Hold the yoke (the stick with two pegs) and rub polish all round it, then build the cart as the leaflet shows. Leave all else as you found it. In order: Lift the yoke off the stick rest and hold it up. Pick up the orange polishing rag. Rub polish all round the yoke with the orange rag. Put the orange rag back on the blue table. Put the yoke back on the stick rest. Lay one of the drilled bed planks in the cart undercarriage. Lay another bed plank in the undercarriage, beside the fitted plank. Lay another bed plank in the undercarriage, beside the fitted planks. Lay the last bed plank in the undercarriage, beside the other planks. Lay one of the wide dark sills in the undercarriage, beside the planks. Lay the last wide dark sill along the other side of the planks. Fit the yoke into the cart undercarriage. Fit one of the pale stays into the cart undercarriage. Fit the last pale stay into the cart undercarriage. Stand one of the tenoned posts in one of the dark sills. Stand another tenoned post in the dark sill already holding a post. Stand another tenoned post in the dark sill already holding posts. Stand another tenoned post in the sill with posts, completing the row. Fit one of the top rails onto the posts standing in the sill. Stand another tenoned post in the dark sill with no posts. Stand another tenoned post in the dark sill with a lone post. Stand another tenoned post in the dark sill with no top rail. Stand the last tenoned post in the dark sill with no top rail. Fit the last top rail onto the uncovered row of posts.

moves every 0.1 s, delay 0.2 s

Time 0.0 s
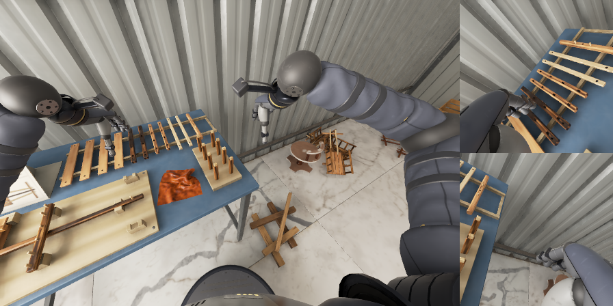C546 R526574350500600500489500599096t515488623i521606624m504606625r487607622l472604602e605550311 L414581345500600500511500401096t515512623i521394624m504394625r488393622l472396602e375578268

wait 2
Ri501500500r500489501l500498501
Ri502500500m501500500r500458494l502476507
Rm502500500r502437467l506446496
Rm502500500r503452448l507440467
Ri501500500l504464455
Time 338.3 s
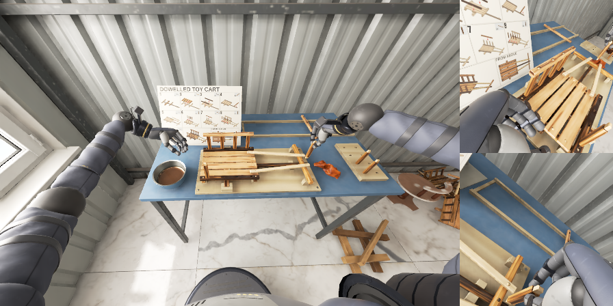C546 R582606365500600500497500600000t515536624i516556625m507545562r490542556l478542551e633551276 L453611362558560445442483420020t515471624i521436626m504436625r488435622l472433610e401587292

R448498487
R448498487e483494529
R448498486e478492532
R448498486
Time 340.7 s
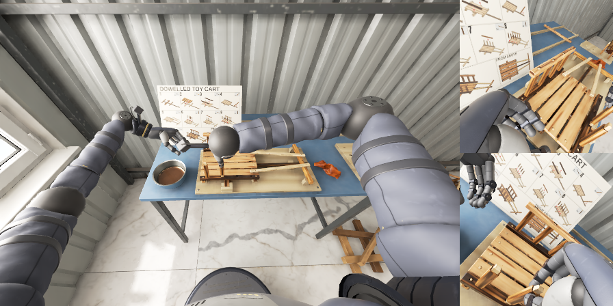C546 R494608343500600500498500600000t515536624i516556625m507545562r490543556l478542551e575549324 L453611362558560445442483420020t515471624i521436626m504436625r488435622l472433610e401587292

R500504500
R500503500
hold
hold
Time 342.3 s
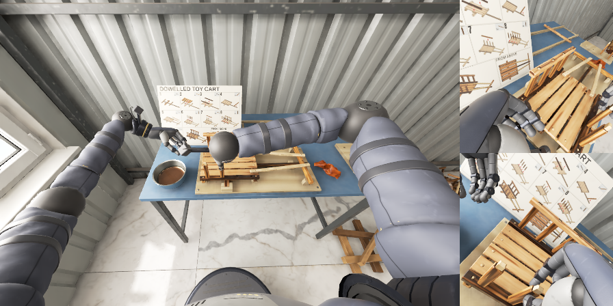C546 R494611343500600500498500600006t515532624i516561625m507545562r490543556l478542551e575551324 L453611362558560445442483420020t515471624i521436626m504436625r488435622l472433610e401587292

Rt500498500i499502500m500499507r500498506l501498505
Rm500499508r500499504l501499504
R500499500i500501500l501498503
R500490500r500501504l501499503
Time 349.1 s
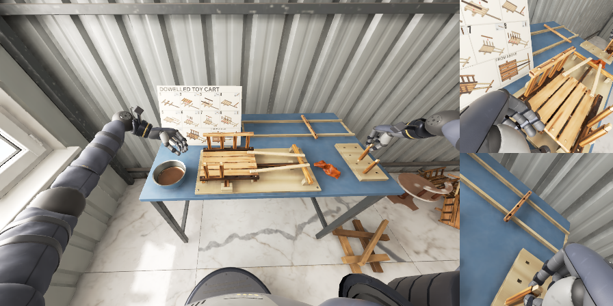C546 R647611367500600500498500600000t515535624i516555626m507544566r490540558l479540553e636553265 L453611362558560445442483420020t515471624i521436626m504436625r488435622l472433610e401587292

R449490491
R449493491
R449494491m500501499r499502499
R448495491
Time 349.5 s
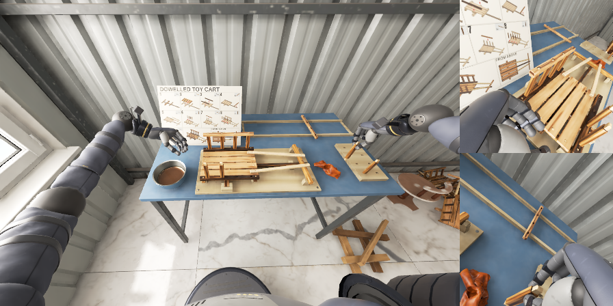C546 R625606363500600501498499600000t515535624i516555626m507544563r491541556l478541551e638553260 L453611362558560445442483420020t515471624i521436626m504436625r488435622l472433610e401587292

R448496491
R448497491
R448497490
R449497490e495495517 Le500500500
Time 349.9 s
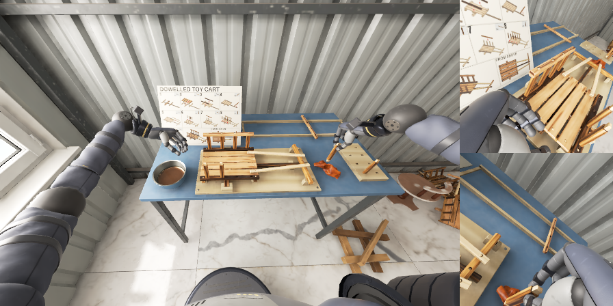C546 R599604359500600500498500600000t515535624i516555626m507545562r490543556l478542551e637553262 L453611362558560445442483420020t515471624i521436626m504436625r488435622l472433610e401587292

R449498491
R448498491
R448500491
R448499491
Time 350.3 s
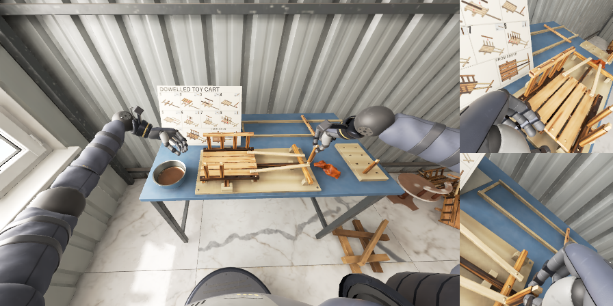C546 R579603355500600500498500600000t515535624i516555626m507545562r490543556l478542551e635551271 L453611362558560445442483420020t515471624i521436626m504436625r488435622l472433610e401587292

R448499491
R448500491e480495537
R448501490e475492539
R449500490
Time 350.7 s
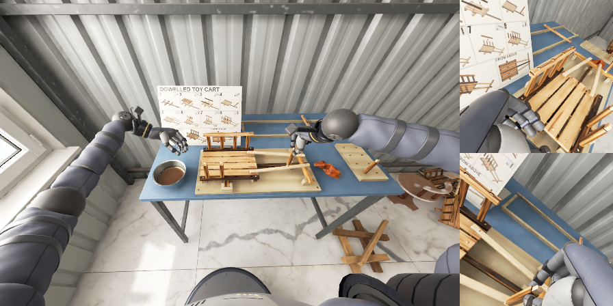C546 R556603351500600500498500600000t515535624i516555626m507545562r490543556l478542551e628550286 L453611362558560445442483420020t515471624i521436626m504436625r488435622l472433610e401587292

R449501491
R448502491
R448502491
R449503491e457496534
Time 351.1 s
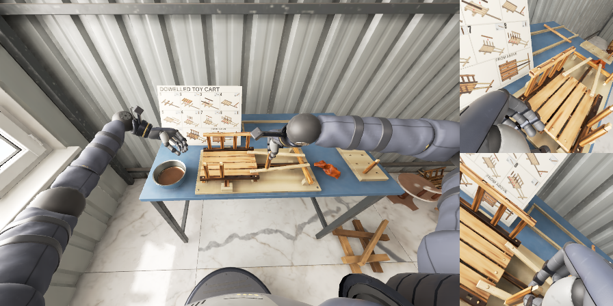C546 R534603347500600500498500600000t515535624i516555626m507545562r490543556l478542551e613548303 L453611362558560445442483420020t515471624i521436626m504436625r488435622l472433610e401587292

R452505491
R460506492
R471507494
R485505497
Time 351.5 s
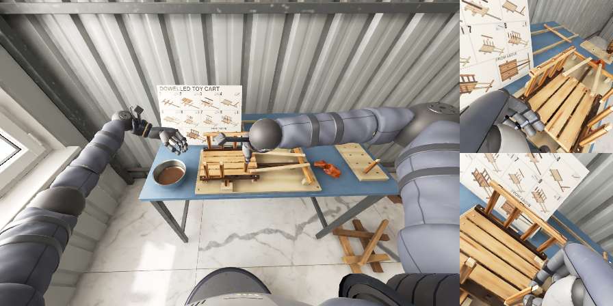C546 R514605344500600500498500600000t515535624i516555626m507545562r490543556l478542551e595547317 L453611362558560445442483420020t515471624i521436626m504436625r488435622l472433610e401587292

R496501499
hold
hold
R501502501501500500500
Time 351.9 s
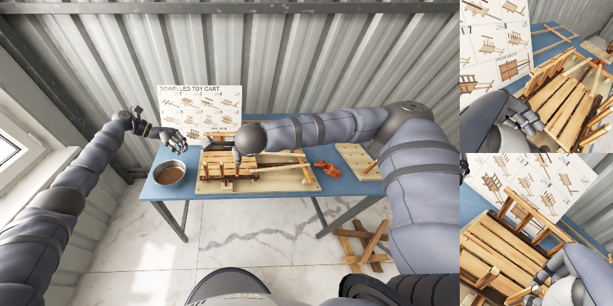C546 R509606343500600500498500600000t515535624i516555626m507545562r490543556l478542551e591548319 L453611362558560445442483420020t515471624i521436626m504436625r488435622l472433610e401587292

R501504502502500500500
R501503501502500500500
R500501500
R500502499
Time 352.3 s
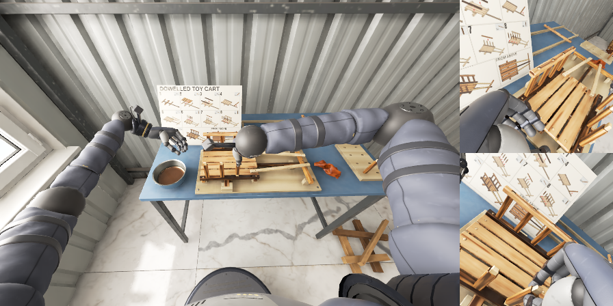C546 R510607344500600503498497600000t515535624i516555626m507545562r490543556l478542551e591549318 L453611362558560445442483420020t515471624i521436626m504436625r488435622l472433610e401587292

R500505500
R500506500
R500505500
hold
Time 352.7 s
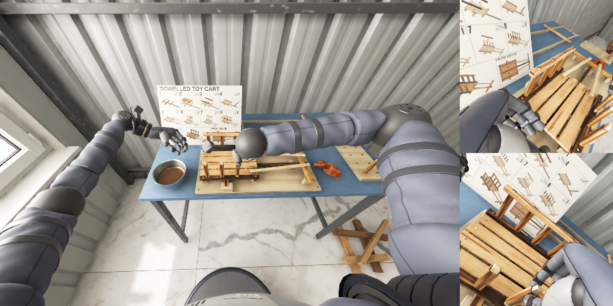C546 R510609344500600502498498600000t515535624i516555626m507545562r490543556l478542551e591550319 L453611362558560445442483420020t515471624i521436626m504436625r488435622l472433610e401587292

hold
R500500500
hold
hold
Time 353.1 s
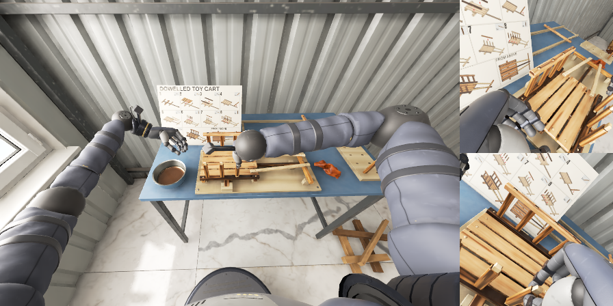C546 R510609344500600503498497600000t515535624i516555626m507545562r490543556l478542551e591550319 L453611362558560445442483420020t515471624i521436626m504436625r488435622l472433610e401587292

R500503500t503512497i502489496
R500506500
R500505499
Rt502509497i501491497
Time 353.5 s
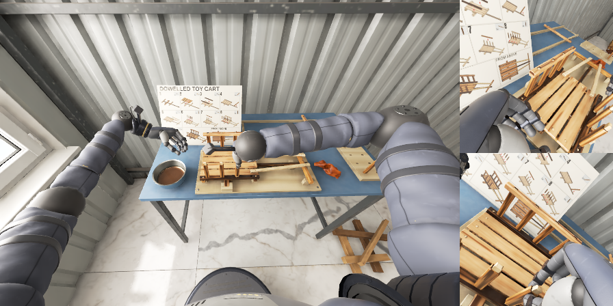C546 R510611344500600502498498600000t516535624i517555626m507545562r490543556l478542551e591551319 L453611362558560445442483420020t515471624i521436626m504436625r488435622l472433610e401587292

Rt500503499i500497499
Rt500499500i500501500
Rt500498500i500502500
Rt500497500i500503500
